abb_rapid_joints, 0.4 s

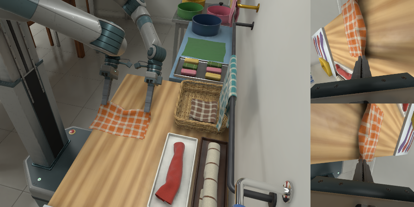R joints 64 -12 -130 87 78 -98 110, 348 -37 864, 2 -68 -73, 3 -73 68, 2. L joints 45 27 -79 83 82 -41 -138, 553 -29 865, 2 -68 -74, -2 74 -68, 2. Torso joints 928. Base. Camera 766 -798 1616, -17 73 -67, 97 25 3
T_ROB_R: MoveAbsJ [64.4,-12.1,-129.6,86.8,78.4,-98.1,110.5], vmax, fine, tool0;
T_ROB_R: g_MoveTo 2.2;
T_ROB_L: MoveAbsJ [44.6,26.6,-79.5,83.3,81.7,-40.7,-137.6], vmax, fine, tool0;
T_ROB_L: g_MoveTo 2.1;
Set_torso [928.1];
Set_base [0.0,0.0,0.0];

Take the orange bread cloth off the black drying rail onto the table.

T_ROB_R: MoveAbsJ [60.4,-14.3,-127.8,79.8,75.5,-98.6,107.2], vmax, fine, tool0;
T_ROB_R: g_MoveTo 0.0;
T_ROB_L: MoveAbsJ [43.4,28.3,-79.3,81.2,83.7,-40.6,-142.2], vmax, fine, tool0;
T_ROB_L: g_MoveTo 3.4;
Set_base [0.0,-0.1,0.0];
